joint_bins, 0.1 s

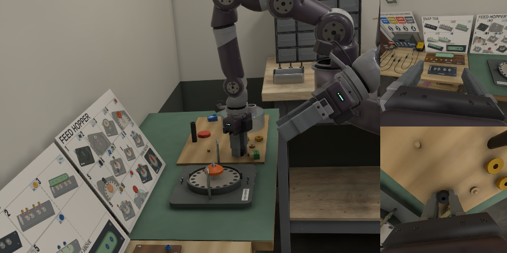R joints 26 57 9 121 1 -7 -156, 328 -317 23, 0 0 -100, -77 -64 0, 28. L joints 52 -3 32 126 102 52 13, 400 349 338, 85 -14 -50, -29 -93 -23, 94. Torso joints 779. Base. Camera 699 1215 678, -13 -93 -33, -98 18 -10

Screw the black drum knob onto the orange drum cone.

128 121 127 133 128 130 128 0 128 128 128 128 128 128 128 255 128 128 128 128
